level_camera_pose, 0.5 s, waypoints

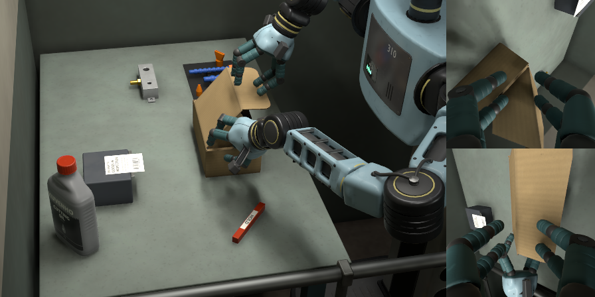R 71 803 1304, -50 86 -9, 85 50 15, 41, tips 19 -29 131, 19 29 131, -19 29 131, -19 -29 131. L 21 903 1211, -50 61 62, -70 -70 12, 35, tips 19 26 131, 19 -26 131, -19 -25 131, -19 27 131. Base. Camera 1001, 1 60 80, 100 -2 0
R518701576450586491585550515041t500500500i500500500m500500500r500500500 L505726553450561562430430512035t500500500i500500500m500500500r500500500 B500500500

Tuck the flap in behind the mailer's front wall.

R517707576451586491585550515041i500501500 L505727553450561561430430513035i500500499m500487502r500489497
